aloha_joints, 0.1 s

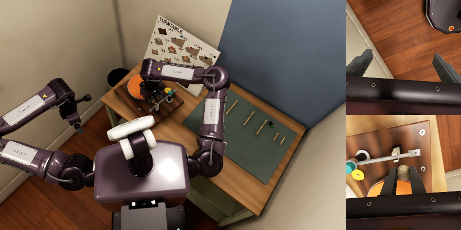R joints 113 15 -116 90 -70 22 -49, 502 -54 156, -1 -1 -100, -55 84 0, 22. L joints 134 68 -129 125 -84 14 72, 384 302 188, 0 0 -100, -94 -34 0, 110. Torso joints 757. Base. Camera -188 -26 1293, 46 -10 -88, -9 -99 6
[2.344, 1.187, -2.251, 2.180, -1.458, 0.243, 1.263, 1.00, 1.964, 0.269, -2.033, 1.579, -1.223, 0.376, -0.862, 0.20, 0.757, 0.000, 0.000, 0.000]

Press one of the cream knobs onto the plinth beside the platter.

[2.343, 1.186, -2.251, 2.181, -1.456, 0.244, 1.265, 1.00, 1.901, 0.144, -2.012, 1.474, -1.211, 0.363, -0.782, 0.11, 0.757, 0.000, 0.000, 0.000]
